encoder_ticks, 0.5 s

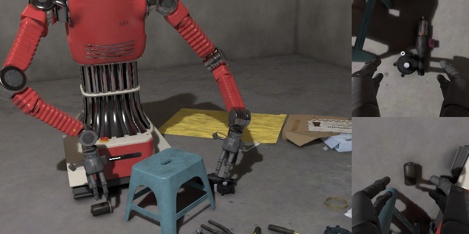R joints 79 29 -119 91 40 -47 -94, 395 -134 109, 0 7 -100, -99 -10 -1, 84, tips 18 -50 147, 18 50 147, -18 50 147, -18 -50 147. L joints 25 42 -21 75 57 -66 -40, 391 411 105, -12 -21 -97, -78 63 -4, 125, tips 19 70 146, 18 -71 147, -18 -71 146, -18 71 146. Torso joints 36. Camera 1903 -240 899, -91 26 -32, 29 96 -4
2950,2378,691,3088,2502,1518,976,84,18,-50,147,18,50,147,-18,50,147,-18,-50,147,2327,2520,1813,2907,2691,1299,1596,125,19,70,146,18,-71,147,-18,-71,146,-18,71,146,36

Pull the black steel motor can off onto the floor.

2979,2404,696,3158,2507,1480,986,85,18,-50,147,18,50,146,-18,50,146,-18,-50,146,2300,2555,1832,2982,2705,1269,1633,125,19,70,146,18,-70,146,-18,-71,146,-18,70,146,36
